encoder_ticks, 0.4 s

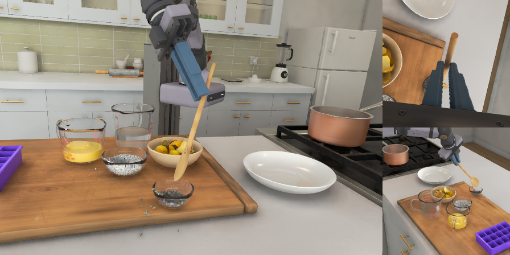R joints 74 48 47 36 68 40, 372 -568 213, 61 -14 -78, 64 -50 58, 10. Torso joints 847. Camera 630 -1089 303, -44 85 -27, 88 48 6
2895,2596,2586,2458,2825,2503,10,847

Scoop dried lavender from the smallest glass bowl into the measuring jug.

2895,2595,2586,2458,2824,2502,0,847
